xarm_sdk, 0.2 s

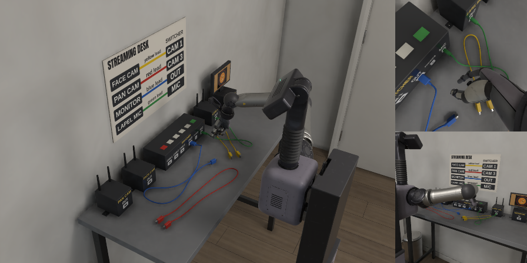R 498 -290 82, 28 65 -71, 2 -74 -67, 4, tips 18 34 104, 18 67 105, 4 34 54, -8 32 49. Base. Camera -260 1089 1164, 43 -71 -56, -85 -52 0
arm.set_servo_cartesian([498.0, -289.6, 82.5, -136.6, -12.6, -10.5])
arm.set_gripper_position(38)
arm.move_thumb(17.9, 34.2, 104.3)
arm.move_index(18.1, 67.2, 105.3)
arm.move_middle(4.3, 33.5, 53.9)
arm.move_ring(-8.1, 31.9, 49.2)
base.move(0.0, 0.0, 0.0)

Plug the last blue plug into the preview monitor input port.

arm.set_servo_cartesian([487.4, -276.1, 87.4, -143.4, -13.9, -20.4])
arm.move_thumb(18.5, 34.0, 104.6)
arm.move_index(18.1, 67.3, 105.3)
arm.move_ring(-8.2, 32.2, 49.2)
base.move(0.1, 0.0, 0.0)
